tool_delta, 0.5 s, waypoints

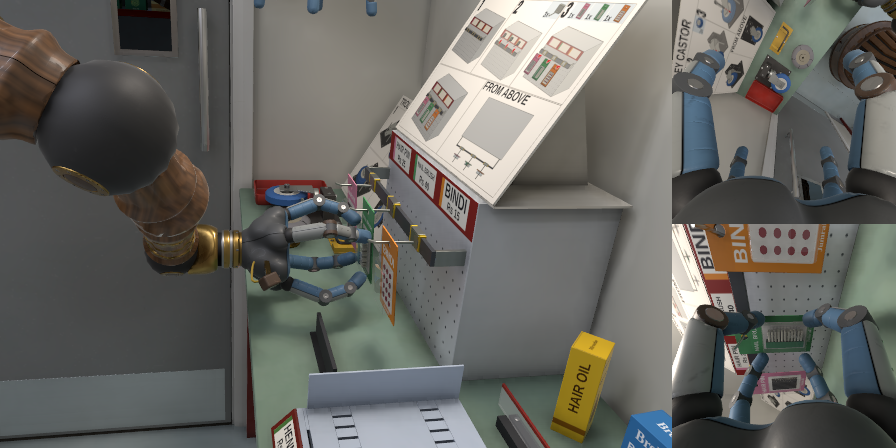R 52 376 834, 98 1 18, -14 70 70, 79, tips 0 -50 179, 49 -1 178, 0 49 178, -49 0 178. L -39 15 1190, 0 100 0, -1 0 -100, 195, tips 0 110 179, 110 0 179, 0 -110 179, -110 0 179. Base. Camera 492, 2 37 93, 100 -6 0

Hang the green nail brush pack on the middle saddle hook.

R496496454497503500504t500498500i502501501m500502501r498500500 L500500500 B500500500
